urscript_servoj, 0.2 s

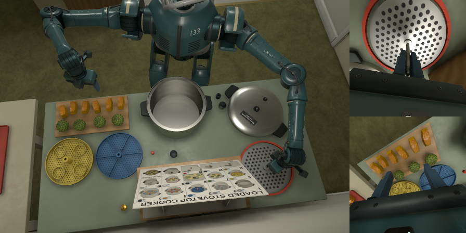R joints 114 78 -93 116 -77 106 -139, 359 -360 1021, 0 -1 -100, 1 100 -1, 70. L joints 101 49 -120 52 -70 77 -137, 555 479 871, 0 0 -100, 69 -72 0, 10. Torso joints 334. Base. Camera 777 60 1962, -34 -4 -94, -13 99 1
servoj([1.9811, 1.3598, -1.6178, 2.0290, -1.3367, 1.8566, -2.4320]) # right
rq_move(93) # right
servoj([1.7563, 0.8637, -2.0990, 0.9112, -1.2301, 1.3502, -2.3974]) # left
rq_move(233) # left
set_torso([0.334])
set_base([0.000, 0.000, 0.0000])

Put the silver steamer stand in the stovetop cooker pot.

servoj([1.9815, 1.3628, -1.6175, 2.0306, -1.3369, 1.8565, -2.4333]) # right
servoj([1.8092, 0.8710, -2.0921, 0.9240, -1.2408, 1.4037, -2.3899]) # left
rq_move(254) # left
